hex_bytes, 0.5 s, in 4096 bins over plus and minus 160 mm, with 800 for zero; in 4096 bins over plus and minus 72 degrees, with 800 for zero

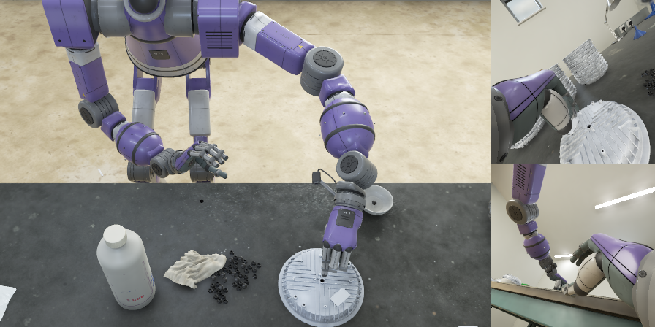R -54 979 822, 82 0 -57, 0 -100 0, 50, tips 15 14 125, 21 79 125, 4 79 125, -12 80 122. L 173 926 494, -14 86 -48, 25 50 83, 0, tips 21 -44 80, 17 -48 125, 6 -44 74, -10 -40 67. Camera 1003, 0 76 65, 100 -1 0

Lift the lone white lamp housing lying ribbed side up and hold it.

8008008008008008007A68008008008008008008008008008008008007F58AB8B9800800800FFF800800800800800800800800800800800800
